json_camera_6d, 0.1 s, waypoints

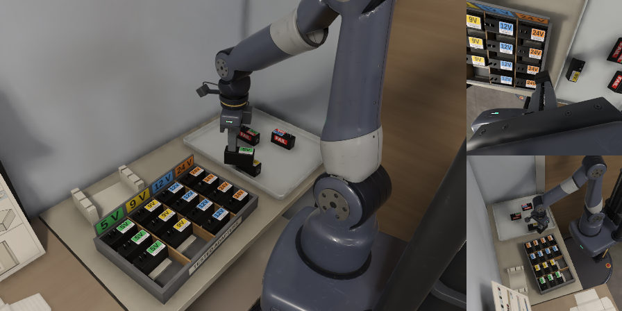R -2 -27 903, -2 79 62, 16 -61 78, 6. Base. Camera 705, 3 -79 -62
{"arm": {"position": [-0.002, -0.027, 0.903], "rotation": [-0.987, -0.115, 0.113, 0.160, -0.605, 0.780], "gripper": 0.006}, "base": [0.000, 0.000, 0.000]}

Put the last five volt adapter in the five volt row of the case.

{"arm": {"position": [-0.032, 0.009, 0.856], "rotation": [-0.999, 0.002, -0.038, -0.031, -0.618, 0.786], "gripper": 0.000}, "base": [0.001, -0.001, 0.001]}
